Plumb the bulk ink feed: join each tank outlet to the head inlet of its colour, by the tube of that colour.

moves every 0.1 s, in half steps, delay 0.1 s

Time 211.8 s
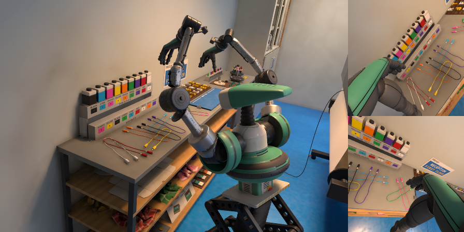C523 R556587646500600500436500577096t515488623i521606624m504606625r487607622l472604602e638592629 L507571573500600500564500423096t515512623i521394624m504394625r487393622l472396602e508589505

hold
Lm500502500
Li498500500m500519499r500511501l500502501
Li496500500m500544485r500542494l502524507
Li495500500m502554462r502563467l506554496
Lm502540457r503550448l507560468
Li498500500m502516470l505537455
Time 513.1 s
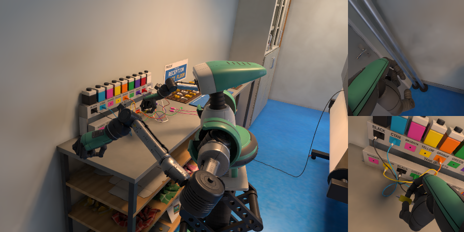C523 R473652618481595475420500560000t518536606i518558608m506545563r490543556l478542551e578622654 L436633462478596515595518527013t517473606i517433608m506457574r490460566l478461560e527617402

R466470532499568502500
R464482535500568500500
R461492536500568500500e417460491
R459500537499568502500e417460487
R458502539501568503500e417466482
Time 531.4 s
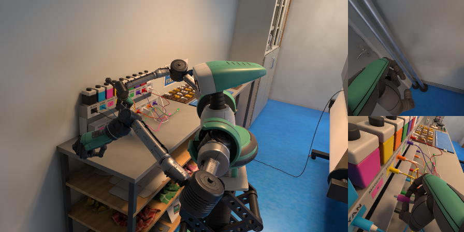C523 R435654629465591521550500586001t518535605i518558607m507545562r490544555l478542550e515590626 L436633462478596515595518527013t517473606i517433608m506457574r490460566l478461560e527617402

R483500516497502496500e490520502
R474500520497502496500e485534503
R474500520e483536503
R478500513e487528500
R484498510500500500500e489520499
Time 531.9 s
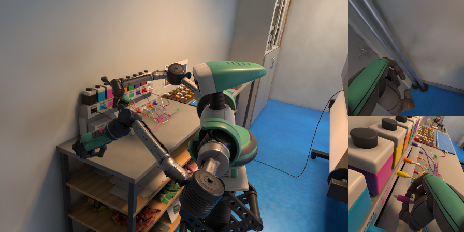C523 R429655633467593520551500586001t518535605i519558607m507545562r490544555l478542551e512595626 L436633462478596515595518527013t517473606i517433608m506457574r490460566l478461560e527617402

R487498507e493518501
R488498505e493518501
R493502505
R492500503
R492496503e498510499
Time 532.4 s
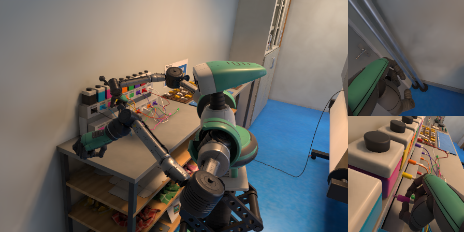C523 R427655635468593519551500586001t518535605i518558607m507545562r490544555l478542551e509600626 L436633462478596515595518527013t517473606i517433608m506457574r490460566l478461560e527617402

R488498501t502513493i503487492m500500501e493526501
R485500503t502516491i503485490e491532500
R485504503500498500500t503519489i504482488e491528500
R487502504t504521488i505480487
Rt505523486i505478484
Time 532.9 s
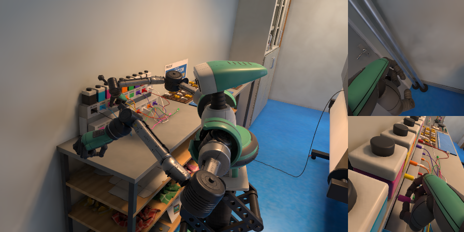C523 R425654636468593520551500586001t517536605i519558607m507545562r490544555l478542551e508605626 L436633462478596516595518527013t517473606i517433608m506457574r490460566l478461560e527617402

Rt505525483i506476482
hold
R490502502500500500500
hold
R489502503
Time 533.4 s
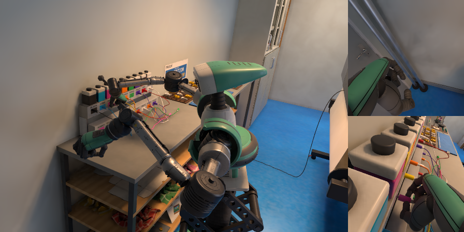C523 R425654636467592520551500586000t516537605i518558607m507545562r490544555l478542551e508606626 L436633462478596516595518527013t517473606i517433608m506457574r490460566l478461560e527617402

R489502503500500500500
hold
hold
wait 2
R489502503497500501500
hold
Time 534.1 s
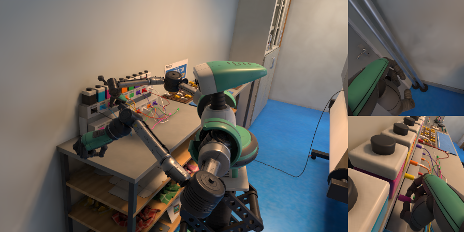C523 R425654636467592520552499585000t516537605i518558607m507545562r490544555l478542551e508606626 L436633462478596516595518527013t517473606i517433608m506457574r490460566l478461560e527617402

R489502503500500500500
hold
hold
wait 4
R495502502
R501502498
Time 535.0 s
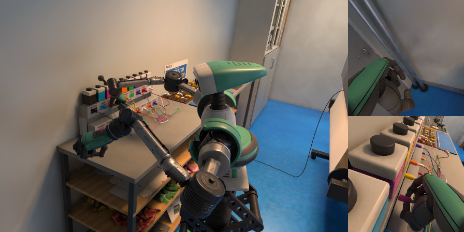C523 R425654636467592520552500585000t516537605i518558607m507545562r490544555l478542551e508606626 L436633462478596516595518527013t517473606i517433608m506457574r490460566l478461560e527617402

R513502491e510484507
R526500484e517474511
R536498478500498500500e521472515
R538498479501498503500e522472514 Le500498500
R532500481501498503500t504522486i505478485e520474510
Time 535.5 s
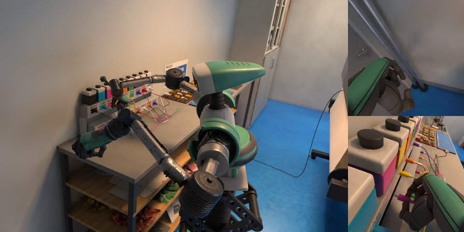C523 R429654633466592520552500586000t518537605i518558607m507545562r490544555l478542551e511602629 L435633462478596515595518527013t517473606i517433608m506457574r490460566l478461560e527617402

R523500485t505524483i506476482e514482507
R514502489t505523485i506477484
R508500493t504520488i505481487m500500499l500500499
R505502496t502515491i503484490m500501498r500501498
Rt502511494i503488493r500501499
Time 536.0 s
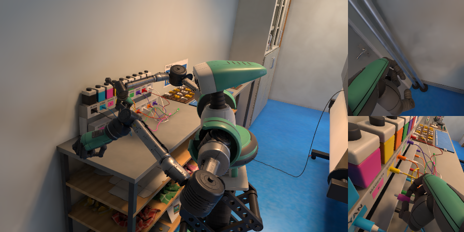C523 R435655629465591520551500586000t519536605i518558607m507545562r490544555l478542550e514598630 L436633462478596515595518527013t517473606i517433608m506457574r490460566l478461560e527617402

Rt501511495i502488494
Ri499488493m500499501r500500501l501500501
R502498501
R505498507 B500501501
R511498517 B501504504
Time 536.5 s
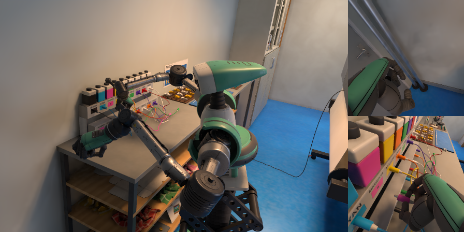C523 R435655629465592520551500586001t518535606i518558607m507545561r490544555l478542550e514598630 L436633462478596515595518527013t517473606i517433608m506457574r490460566l478461560e527617402

R519500525500502500500 B502507507
R523498530500504500500 B503509510
R526498538501506498500 B504511512
R531500545501506498500 B505513513
R534500551500506500500 B505514514
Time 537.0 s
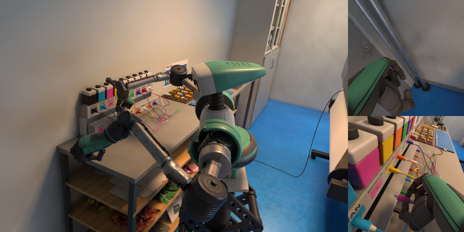C523 R435655629465592520551500586001t518535606i518558607m507545562r490544555l478542550e515598630 L436633455477596515594518529013t517473606i517433608m506457574r490460566l478461560e529617397

R534500551500506500500 B504514515
R535498549500506500500 B504514515
R535498547500506500500 B504514514
R529498544 B504512512
R524500537500504500500 B503510510
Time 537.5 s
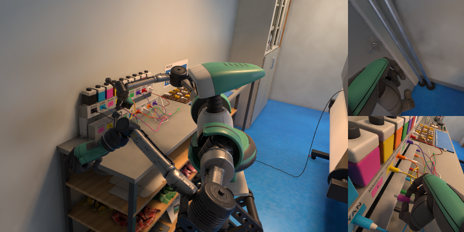C523 R435655628465592520550501586001t518535606i518558607m507545562r490544555l478542550e515599629 L436633441477596514592518534013t517473606i517433608m506457574r490460566l478461560e532617388

R519502530 B503508508
R514500521500502500500 B502506506
hold
hold
R501500503
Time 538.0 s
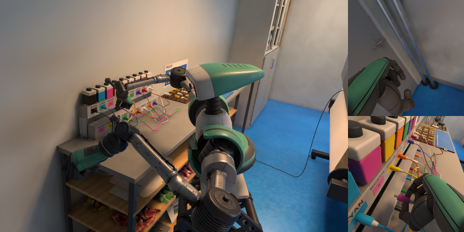C523 R435655628465592520550501587001t518535606i518558607m507545562r490544555l478542550e516600627 L436633434476596513591518537013t517473606i517433608m506457574r490460566l478461560e534617384

hold
hold
hold
R495498506497502496500
R489498517496502491500e488490489
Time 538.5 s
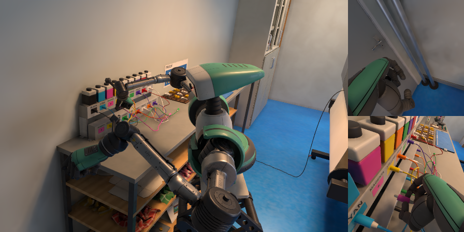C523 R435655628465592520550501587001t518535606i518558607m507545562r490544555l478542550e516600627 L437633434476596513591518537013t517473606i517433608m506457574r490460566l478461560e534617384

R479498523495502488500e480478478
R474496525494502490500e477476475
R477498519496502494500e480484478
R480496512e483492485
R485498508e486496488
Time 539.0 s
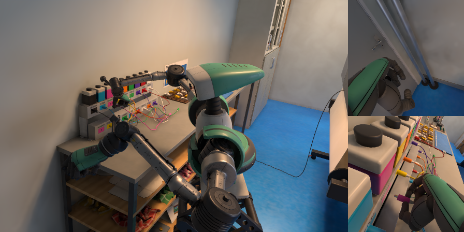C523 R430655633473595516552501586001t518535606i518558607m507545562r490544555l478542550e511596623 L436633434476596513591518537013t517473606i517433608m506457574r490460566l478461560e534617384

R487498507
R490500506
R494500504
R494500504
R492498503
